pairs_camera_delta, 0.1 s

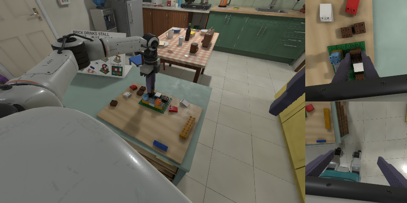R 256 40 160, 0 70 71, 75 47 -46, 128. L -10 -76 700, 0 70 71, 48 -62 62, 31. Base. Head 41 45. Camera 512, 0 -70 -71

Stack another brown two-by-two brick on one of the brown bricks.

R: position x=+0 y=+0 z=+0 | L: position x=+0 y=+2 z=+1 rotation rx=+0.1 ry=+0.1 rz=-0.2 grip=-10 | base forward=+0 left=+0 turn_left=+0.0
